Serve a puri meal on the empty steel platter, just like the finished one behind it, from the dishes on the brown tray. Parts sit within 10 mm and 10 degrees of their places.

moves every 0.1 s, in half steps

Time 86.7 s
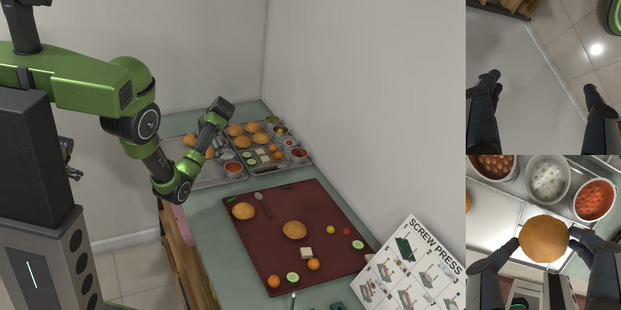C536 R484757621500600499575500434075t500454645i512546646m488547646e460736539 L339810619502593537466536413126t500575645i512426647m488426647e334744528

R394504600502482501500
R394512600502482501500t500503500i500498500
R397518600503484500500
R397522600503484500500
R399522597503484500500
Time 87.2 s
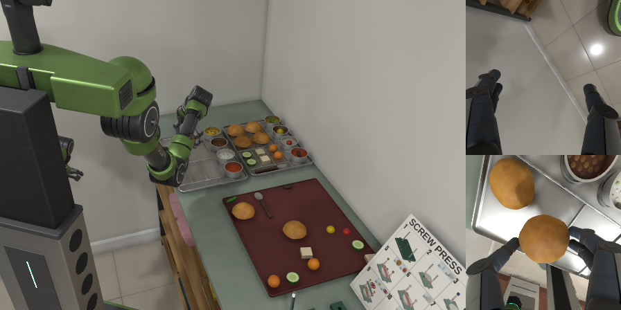C536 R461760643500600499583500444075t500455645i512546646m488547646e455730553 L339810619502593537466536413126t500575645i512426647m488426647e334744527

R411518585502486501500
R425512569502488501500
R448504549502492501500
R467500530
R484498515503498500500
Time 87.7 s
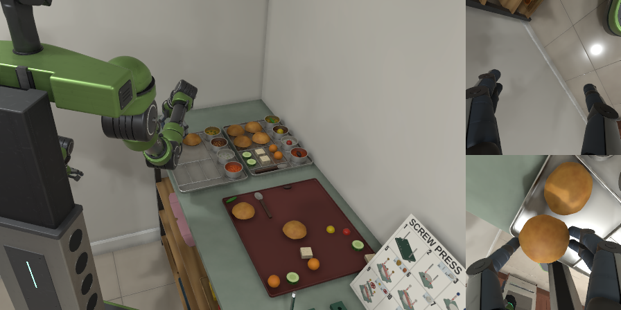C536 R446763658499600499587500451075t500455645i512546646m488547646e450722565 L339810619503593537466536413126t500575645i512426647m488426647e334744527

hold
hold
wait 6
R502500497
hold
hold
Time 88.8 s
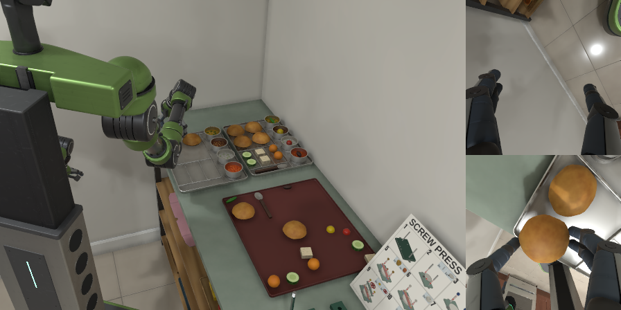C536 R446763658500600500587500451074t500455645i512546646m488547646e450722565 L339810619503593537466536413126t500575645i512426647m488426647e334744527

hold
R498516496
R496536495499498502500
R496554495
R498560496
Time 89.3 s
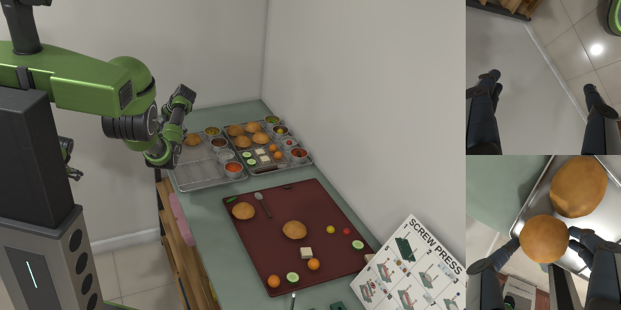C536 R445770658499600500588501452074t500455645i512546646m488547646e450723564 L339810619503593537466536413126t500575645i512426647m488426647e334744527

R500548497
R500532497
R500516497501500498500
R500506497
hold
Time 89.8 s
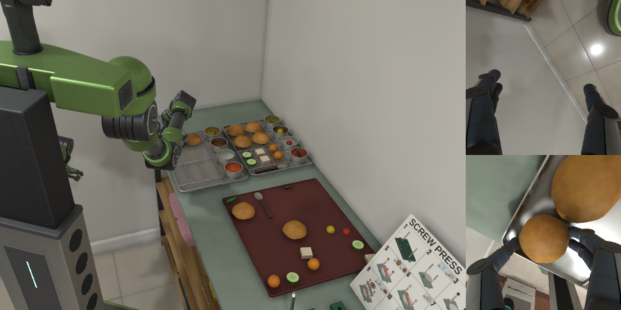C536 R445776658500600500588500452074t500455645i512546646m488547646e450723564 L339809619503593537466536413126t500575645i512426647m488426647e334744527

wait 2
Rt500501500
R501502498t500501500i500499500m500499500
Rt500499500i500502500m500502500
R501500498t500497500i500503500m500503500
R500496497t500496500i500504500m500504500
R500492497
R501478498t500497500
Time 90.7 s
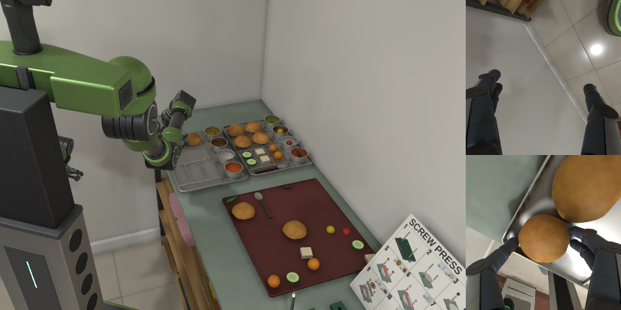C536 R445775658500600500588500452081t500451645i512550646m488550646e449723564 L339810619503593537466536413126t500575645i512426647m488426647e334744527

R501462498m500499500
R506440492500502500500i500499500m500499500
R512424481500504500500
R533422452500510500500
R554434425500516500500
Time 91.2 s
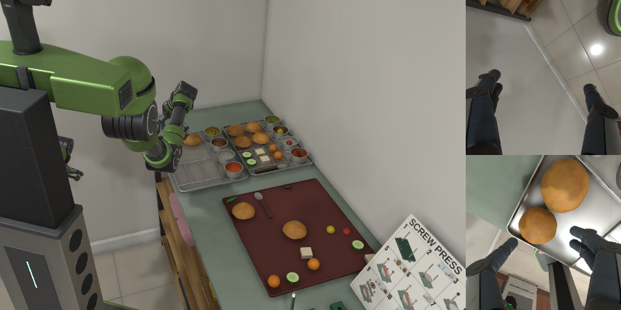C536 R449762654500600500586500449082t500450645i512549646m488550646e450724562 L339810619503593537466536413126t500575645i512426647m488426647e334744527

R571456403499522502500
R579474392499524502500
R580488387497526500500
R581496386498526499500
R580500387498526499500
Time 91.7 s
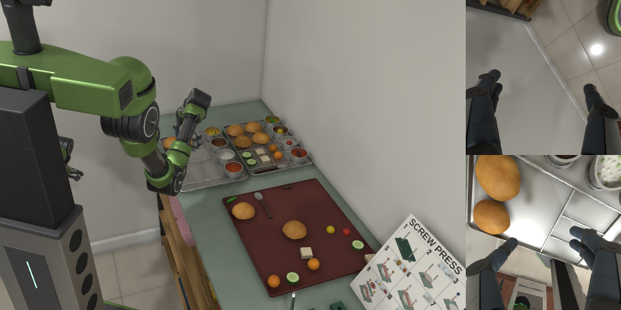C536 R465757631499600500575501434082t500450645i512549646m488550646e454734545 L339809619503593537466536413126t500575645i512426647m488426647e334744527

R580500387498526499500
R580500387498526499500
R580500387498526499500
R580500387498526499500
R580498387500524500500
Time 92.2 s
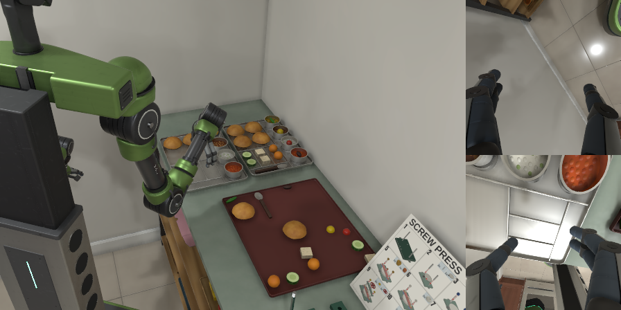C536 R483757607500600500561500420082t500450645i512549646m488550646e455740528 L339809619503593537466536413126t500575645i512426647m488426647e334744528

R580498387500524500500
R580500387498526499500
R579504389497526500500
R580506390498526499500
R579512389498524499500
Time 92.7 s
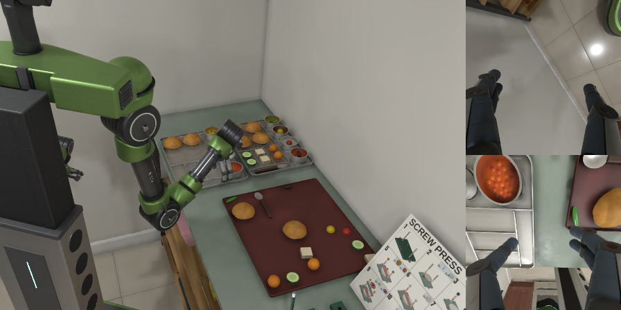C536 R501758583499600500544501410082t500450645i512549646m488550646e453743516 L339809619503593537466536413126t500575645i512426647m488426647e334744528

R579514389498526499500
R579518389498526499500
R578516391498524499500
R568514403498522499500
R557510421498518499500
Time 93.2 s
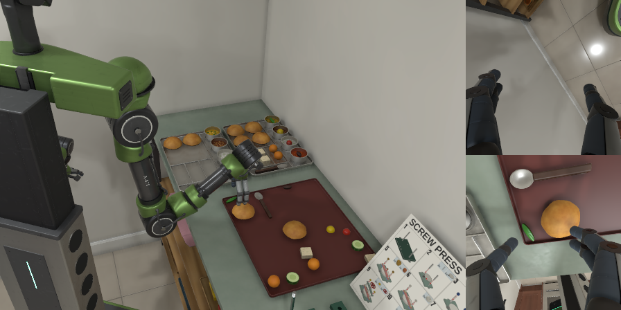C536 R517761560499600501527501404082t500450645i512549646m488550646e452743510 L339809619503593537466536413126t500575645i512426647m488426647e334744528

R541506443498512499500
R526502462498508499500
R513500480
R506498489
R501498496
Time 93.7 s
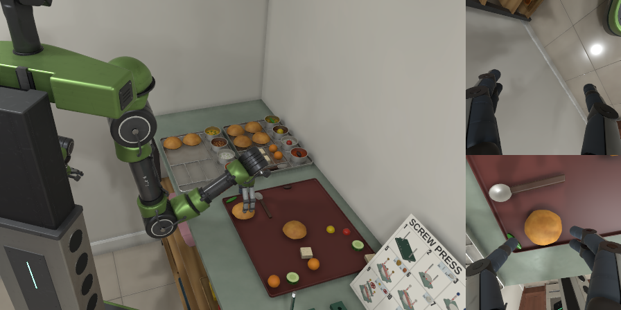C536 R522762554499600500523500403082t500450645i512549646m488550646e453743509 L339809619503593537466536413126t500575645i512426647m488426647e334744528

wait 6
R497498500
hold
hold
hold
R497512498t500496500i500504500m500503500
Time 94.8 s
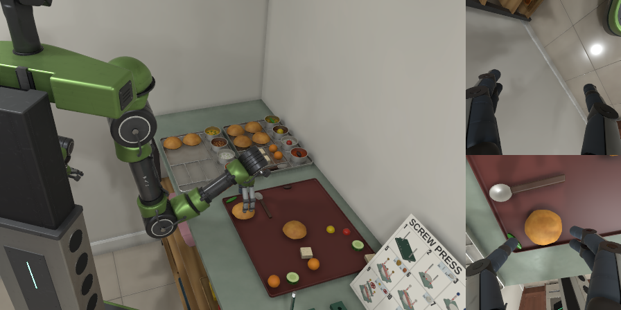C536 R522762554500600500523500403083t500450645i512549646m488550646e453743509 L339809619503593537466536413126t500575645i512426647m488426647e334744528

R497526498
R497544498500502500500m500503500
R497554498
R498554499
R497550500
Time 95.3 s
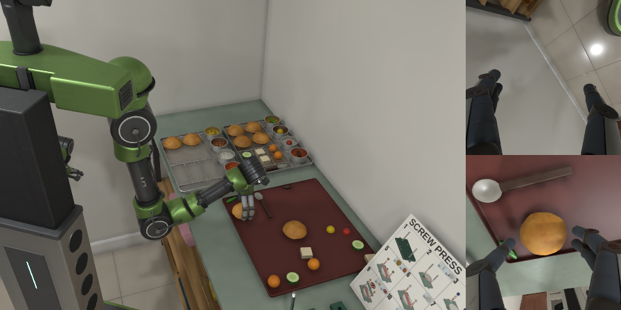C536 R521772554499600500522500402089t500446646i512553646m488553646e449744508 L339809619503593537466536413126t500575645i512426647m488426647e334744528

R498534499
R498522499
hold
R498504499
hold
hold
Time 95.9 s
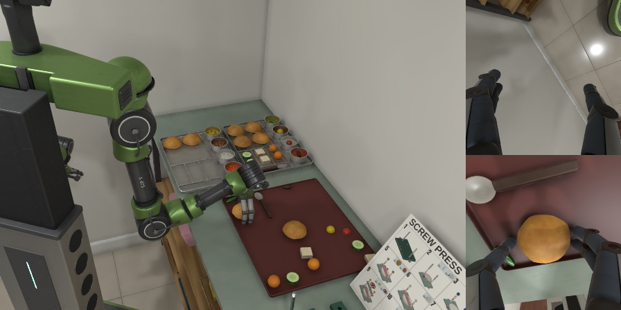C536 R521775554500600499522500402090t500446645i512553646m488553646e448744507 L339810619503593537466536413126t500575645i512426647m488426647e334744528

Ri500500501
hold
Rm500500501
hold
Rt500499500
hold
Rt500505500i500496500m500496500
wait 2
Rt500505500i500495500m500495500
Rt500505500
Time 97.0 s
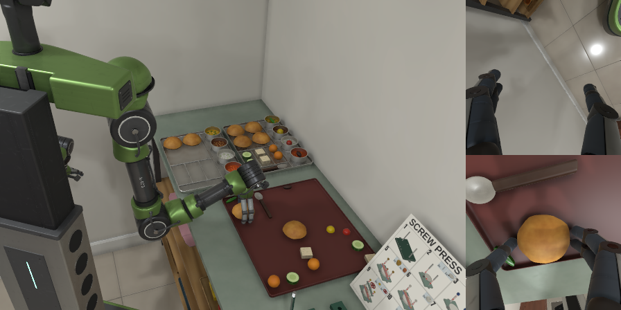C536 R521775554500600499522499402083t500450645i512551646m488551646e448744507 L339809619503593537466536413126t500575645i512426647m488426647e334744528

Rt500506500i500495500m500495500
Rt500506500i500495500m500495500
Rt500506500i500494500m500494500
Rt500501500i500499500
Rt500503500i500498500m500498500
R497500498
R497490498i500497501m500498501
R496474499502498501500
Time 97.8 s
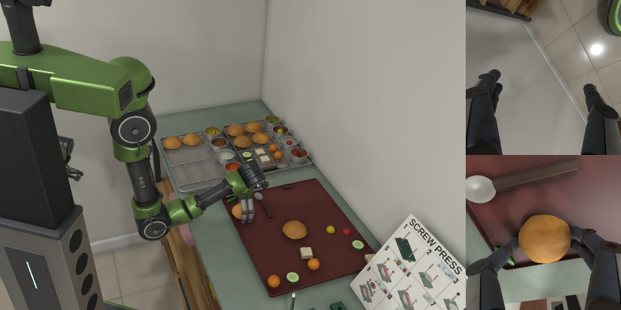C536 R521775554500600500522500402077t500454645i512548646m488548646e448744507 L339810619502593537466536413126t500575645i512426647m488426647e334744528

R492450507t500503500m500497500
R480434523500492500500
R462424544500486500500
R445430566500480500500
R431446581500476500500
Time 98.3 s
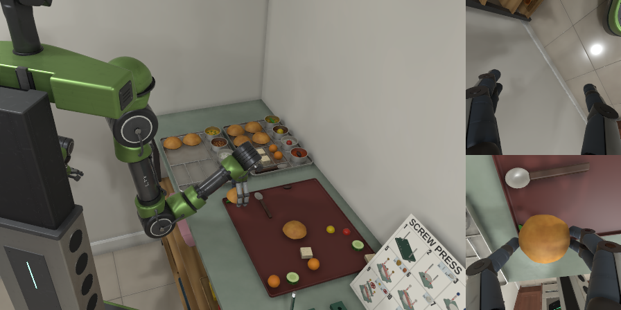C536 R514761562500600500531500405076t500454645i512547647m488547646e451743510 L339809619502593537466536413126t500575645i512426647m488426647e334744528

R424466591500474500500
R419482594502472501500
R418492596502472501500
R418496596502472501500
R418498596502472501500
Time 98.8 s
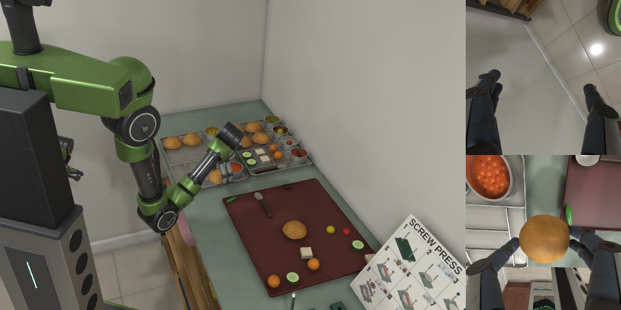C536 R499758581500600499548499412075t500455645i512547647m488547646e452743514 L339809619502593537466536413126t500575645i512426647m488426647e334744528

R419498597502472501500
R418500596502472501500
R418500596502470501500
R418502596502470501500
R419506597502472501500
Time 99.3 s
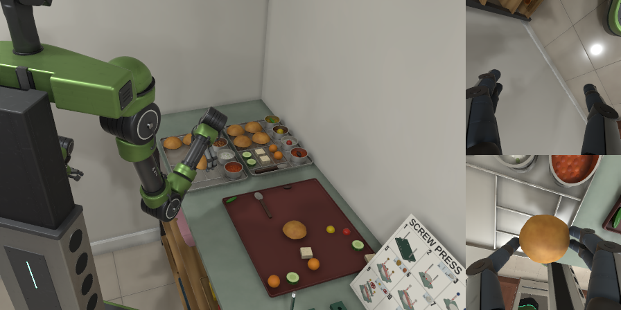C536 R480759605500600499567499426075t500455645i512547647m488547646e453741524 L339809619502593537466536413126t500575645i512426647m488426647e334744528

R421512595502472501500
R421516595502472501500
R419518594503472500500
R419518594503472500500
R424516588502474501500
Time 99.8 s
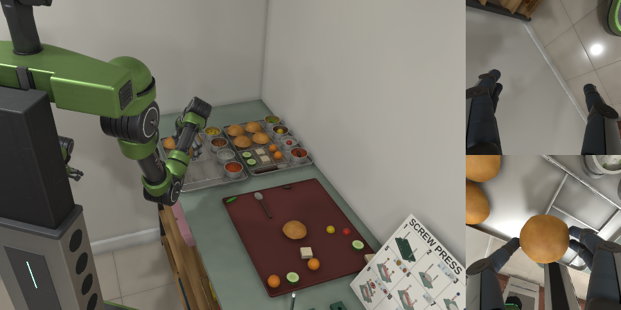C536 R464762624500600499580499440075t500455645i512547647m488547646e453738537 L339810619502593537466536413126t500575645i512426647m488426647e334744528

R435510576502478501500
R449506557502482501500
R465502539502488501500
R482500521502492501500
R491498508
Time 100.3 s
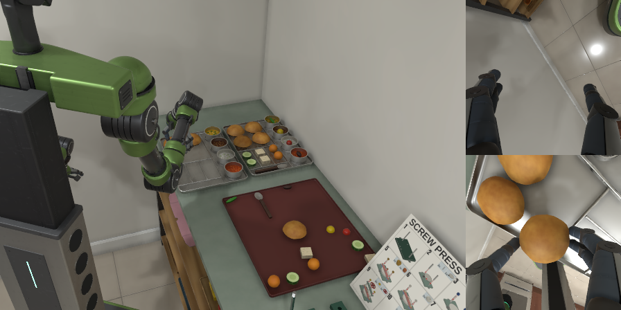C536 R454764636500600500587500451075t500455645i512547647m488547646e451734547 L339810619503593537466536413126t500575645i512426647m488426647e334744527

R497498500
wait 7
R501498498
hold
hold
R500516497
R498536499
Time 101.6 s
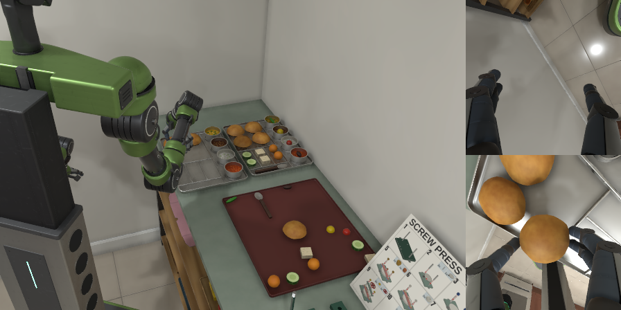C536 R454764637499600500587500451074t500455645i512547647m488547646e451734547 L339810619503593537466536413126t500575645i512426647m488426647e334744527

R497554498
R498558499
R498546499
R500530497
R500516497
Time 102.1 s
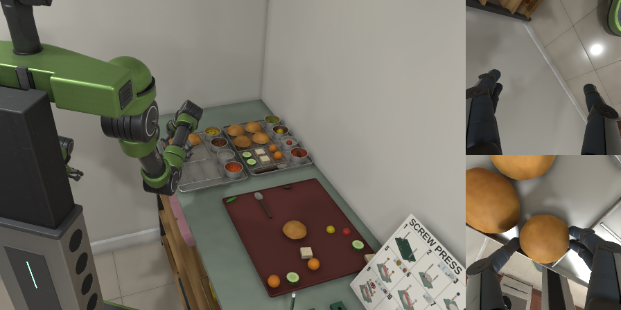C536 R453775637499600500587500451074t500455645i512547647m488547646e451735545 L339810619503593537466536413126t500575645i512426647m488426647e334744527

R500506497
hold
hold
Ri500499500m500499500
R500502497t500499500i500499500m500499500
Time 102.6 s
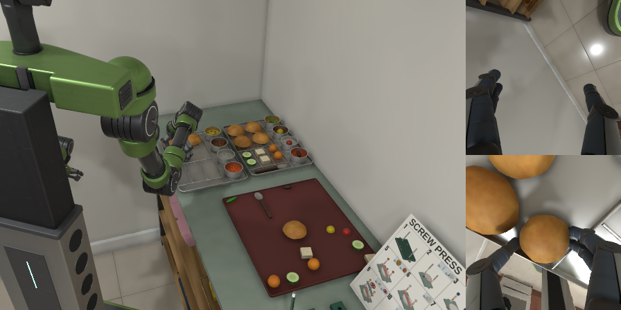C536 R453775637500600500587500451074t500455645i512547647m488547646e451735545 L339810619503593537466536413126t500575645i512426647m488426647e334744528

Rt500498500i500502500m500502500
R500500497t500497500i500503500m500503500
R500498497t500497500i500504500m500504500
R500492497
R501478498i500504500m500504500
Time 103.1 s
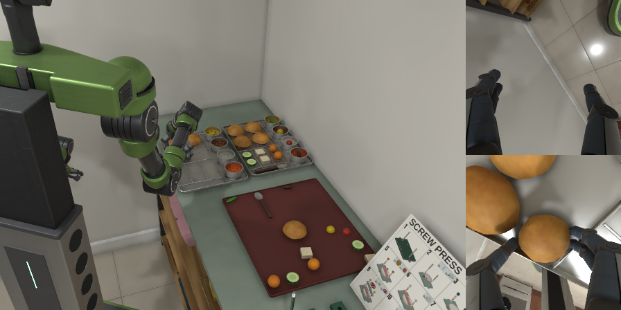C536 R453775637500600500587500451081t500452645i512550647m488550646e451735545 L339810619503593537466536413126t500575645i512426647m488426647e334744528

R502462497i500501500
R506440492500502500500t500498500i500498500m500499500
R515424484500504500500i500498500
R540424460500512500500
R567436435500518500500
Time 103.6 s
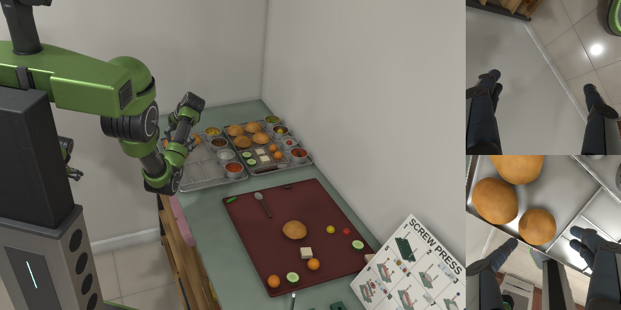C536 R457762633500600500585501448083t500450645i512550647m488550646e452734545 L339810619503593537466536413126t500575645i512426647m488426647e334744527

R587456415500524500500
R595474407500526500500
R599488405500526500500
R599496405498526499500
R599498405498526499500
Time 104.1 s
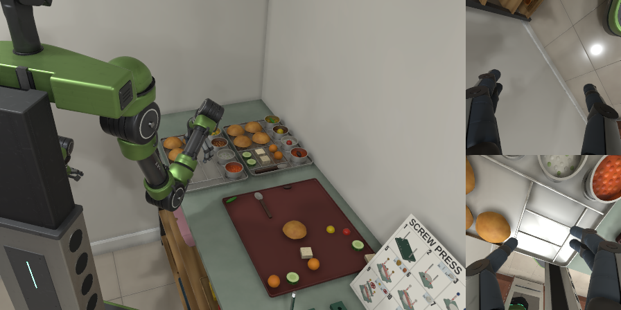C536 R478757613499600501574501432083t500450645i512550647m488550646e455739533 L339809619503593537466536413126t500575645i512426647m488426647e334744527

R599500405498526499500
R599500405498528499500
R599500405498528499500
R599500405498526499500
R599498405498526499500
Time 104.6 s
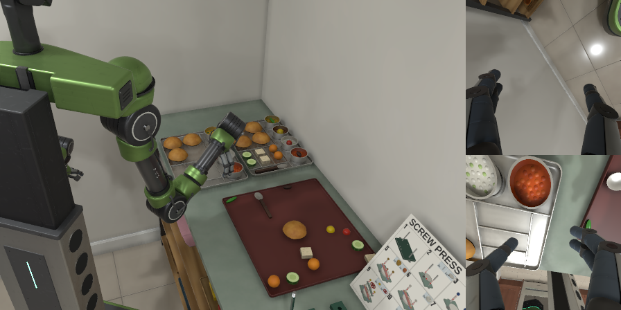C536 R500757593500600501559501419083t500450645i512550647m488550646e458741523 L339809619503593537466536413126t500575645i512426647m488426647e334744528

R599500405498526499500
R599500405498528499500
R599500405498526499500
R599498405500526500500
R598498403500526500500
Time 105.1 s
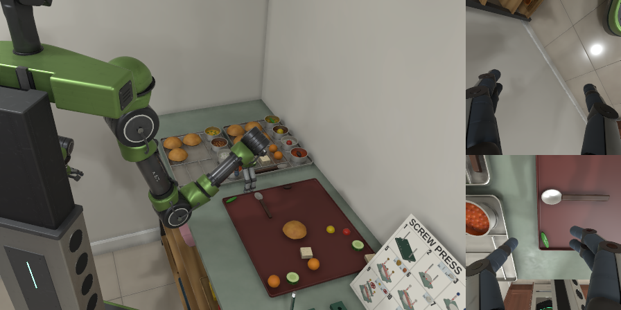C536 R522758572499600501541501409083t500450645i512550647m488550646e463741518 L339809619503593537466536413126t500575645i512426647m488426647e334744528

R598500403498528499500
R598502403498528499500
R599506405498528499500
R598510406498526499500
R598514406498526499500
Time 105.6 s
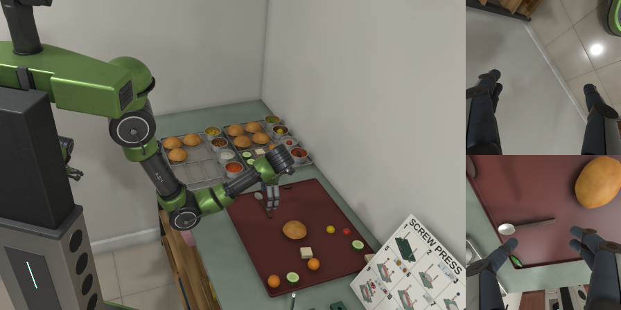C536 R544759552499600501522501402083t500450645i512550647m488550646e471739514 L339809619503593537466536413126t500575645i512426647m488426647e334744528

R597516405498526499500
R595516407498526499500
R584512418500524497500
R569508432500520497500
R547504451500514497500
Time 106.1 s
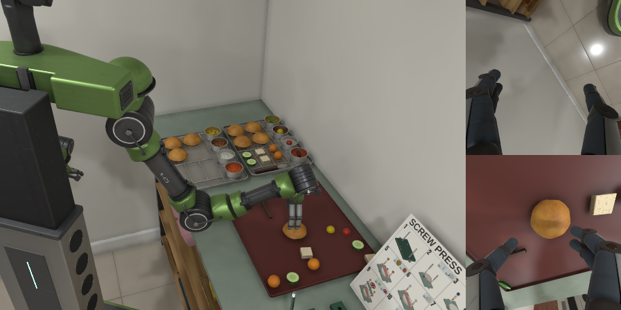C536 R563762534499600501504501400083t500450645i512550647m488550646e482735509 L339809619502593537466536413126t500575645i512426647m488426647e334744528

R531500466
R514498481498504499500
hold
R500498497
hold
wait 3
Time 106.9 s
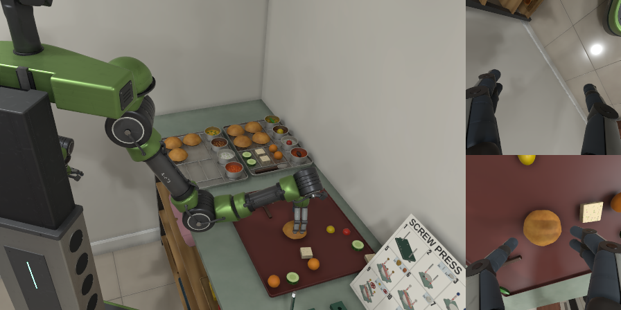C536 R566763531500600500502500400083t500450645i512550647m488550646e485734508 L339809619502593537466536413126t500575645i512426647m488426647e334744528

hold
hold
R496496499
hold
hold
R497498500
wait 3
R498510499t500496500i500503500m500503500
R498522499
R500540500502500501500i500503500
